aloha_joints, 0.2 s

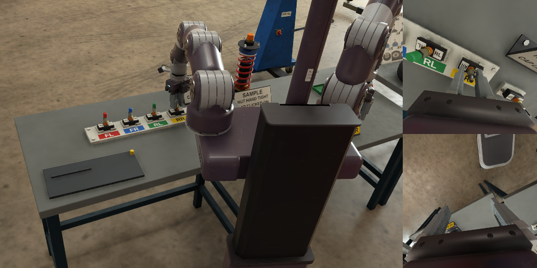R joints 40 15 24 126 0 15 -40, 270 -366 228, 0 0 -100, 0 100 0, 94. L joints 4 72 18 49 0 42 -147, 578 227 66, 0 0 -100, 60 -80 0, 27. Torso joints 889. Base. Camera -859 378 1013, 78 -15 -60, -12 -99 9
[0.075, 1.248, 0.314, 0.848, 0.005, 0.728, -2.573, 0.29, 0.707, 0.268, 0.420, 2.195, 0.000, 0.258, -0.707, 1.00, 0.889, 0.000, 0.000, 0.000]

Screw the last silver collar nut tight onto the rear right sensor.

[0.074, 1.254, 0.309, 0.842, 0.002, 0.737, -2.580, 0.29, 0.706, 0.270, 0.420, 2.193, -0.001, 0.259, -0.705, 1.00, 0.889, 0.000, 0.000, 0.000]
